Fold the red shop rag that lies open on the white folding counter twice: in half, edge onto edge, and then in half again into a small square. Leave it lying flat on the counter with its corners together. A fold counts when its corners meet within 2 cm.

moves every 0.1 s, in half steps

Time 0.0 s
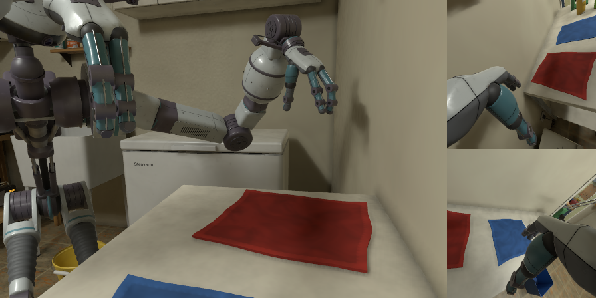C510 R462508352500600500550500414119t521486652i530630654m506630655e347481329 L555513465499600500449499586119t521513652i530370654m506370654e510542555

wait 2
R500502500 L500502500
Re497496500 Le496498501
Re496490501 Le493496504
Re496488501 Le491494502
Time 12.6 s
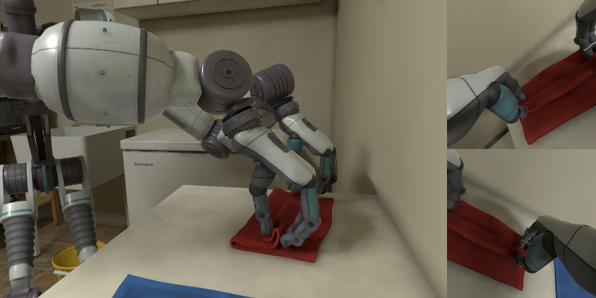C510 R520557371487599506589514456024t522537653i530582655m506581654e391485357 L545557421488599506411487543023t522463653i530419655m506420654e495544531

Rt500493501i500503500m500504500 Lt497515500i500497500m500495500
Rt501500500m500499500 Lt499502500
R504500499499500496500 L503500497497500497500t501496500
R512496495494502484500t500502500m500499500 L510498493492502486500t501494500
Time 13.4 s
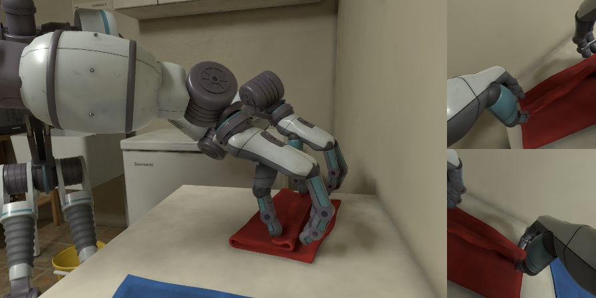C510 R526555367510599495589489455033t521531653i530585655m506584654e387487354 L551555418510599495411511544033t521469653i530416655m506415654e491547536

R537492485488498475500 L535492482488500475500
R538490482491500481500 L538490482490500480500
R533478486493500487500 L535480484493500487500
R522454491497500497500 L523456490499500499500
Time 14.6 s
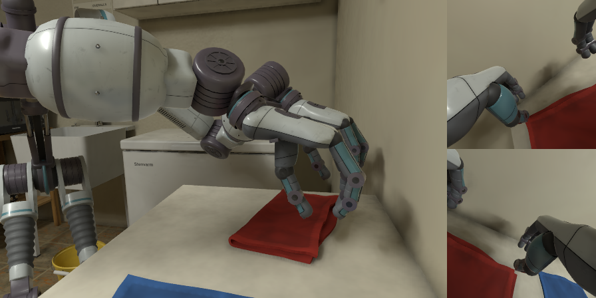C510 R536544363522597489587476457033t521532653i530585655m506584654e389484355 L560545414522597489413524543032t521468653i530416655m506415654e494545532

R500498500 L500498500
hold
hold
hold
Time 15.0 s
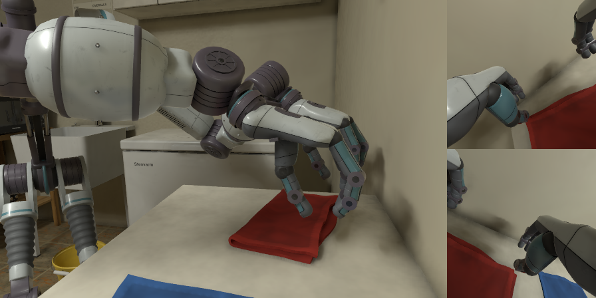C510 R536544363522597489587476457033t521532653i530585655m506584654e389484355 L560544414522597489413524543032t521468653i530416655m506415654e494545532

R483494496t500499500m500501500 L488492492503510500500t500501500i500499500m500499500
R468490492501502501500t500496500i500504500m500504500 L477486483504522502500t500505500i500495500m500496500
R458486487503502503500t500492500i500507500m500508500 L470482479504528502500t500508500i500492500m500492500e518474511
R455486490503502503500t500490500i500510500m500510500 L467482479504528502500t500511500i500490500m500490500e518472511
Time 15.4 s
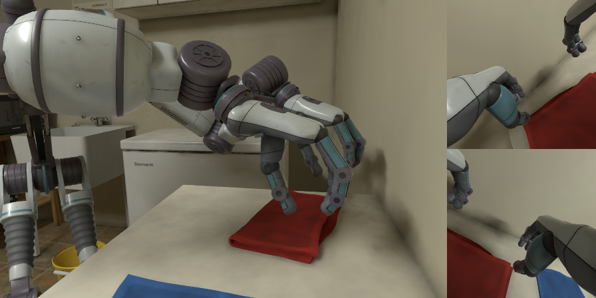C510 R529542361520597489586477455043t521526653i530590655m506590655e385482351 L555541410520597489421522557044t521474653i530410655m506409654e497541534

R451484488501502504500t500489500i500511500m500511500e459494473 L467480479504530502500t500511500i500489500m500489500e520472506
R449484489501502504500t500489500i500511500m500511500e459492473 L464480476506534503500t500511500i500489500m500489500e521472502
R447484486501502504500t500489500i500510500m500510500 L463478474506534503500t500510500i500490500m500490500
R448480485503502503500i500507500 L461476473506536503500
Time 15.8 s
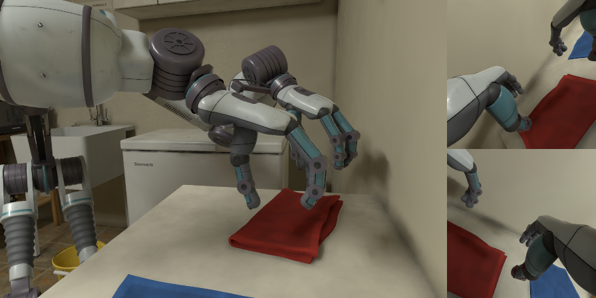C510 R518538359518598490586479454070t521513653i530603655m506603655e375480345 L547537405516598489437519575070t521487653i530396655m506396654e501535534

R447482484504502504500 L461478473507536502500
R448484485503502506500 L461482473506536503500
R451482482503502506500 L463486472507536505500
R453484481 L466488472507536505500
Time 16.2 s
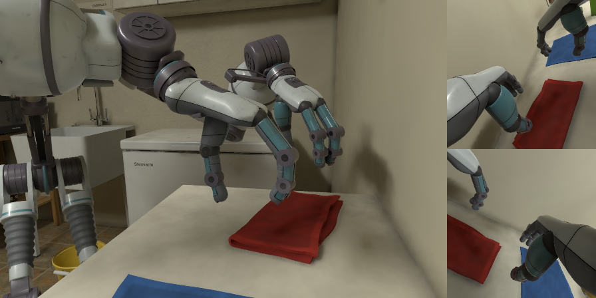C510 R508535356516598491586482452074t521511653i530605655m506605655e366477340 L539534400512599490456514589074t521489653i530395655m506394654e506529532

R456484478503502503500 L469492472506534503500
R458484478504500504500 L469496472506534503500
R461484476503500506500 L470502470506534503500
R461486473 L473506468506536503500
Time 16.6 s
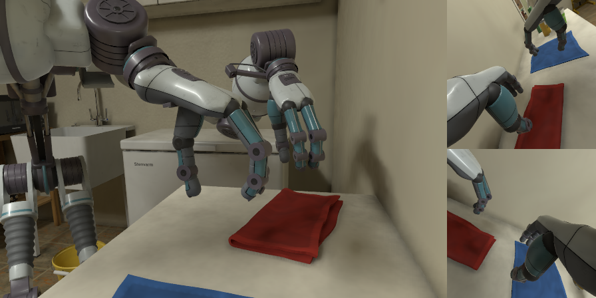C510 R498531350513599493586485452074t521511653i530605655m506605655e357474336 L532533393508599493484509598074t521489653i530395655m506394654e509526526

R461486473501500504500 L476512465507536505500
R461486473503500506500 L476512462508536503500
R461486473 L476514459507536502500
R461486473503500503500 L479516460507536502500
